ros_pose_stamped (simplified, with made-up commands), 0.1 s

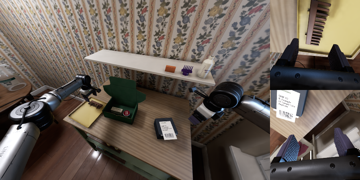R 570 -218 244, 15 5 -99, 74 -66 8, 80. L 657 508 102, 0 0 -100, -98 18 0, 68. Base. Camera 242 22 633, 73 19 -65, 26 -97 0
right_pose: {position: {x: 0.5696, y: -0.2179, z: 0.2440}, orientation: {x: 0.909, y: 0.410, z: 0.079, w: 0.008}}
right_gripper: {position: 0.0800}
left_pose: {position: {x: 0.6571, y: 0.5080, z: 0.1017}, orientation: {x: 0.639, y: -0.769, z: -0.002, w: 0.000}}
left_gripper: {position: 0.0683}
base: {forward: 0.0000, left: 0.0000, turn_left: 0.000}

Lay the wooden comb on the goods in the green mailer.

right_pose: {position: {x: 0.5695, y: -0.2183, z: 0.2440}, orientation: {x: 0.909, y: 0.409, z: 0.079, w: 0.008}}
left_pose: {position: {x: 0.6563, y: 0.4995, z: 0.0637}, orientation: {x: 0.637, y: -0.771, z: -0.003, w: -0.001}}
base: {forward: -0.0001, left: 0.0001, turn_left: 0.000}
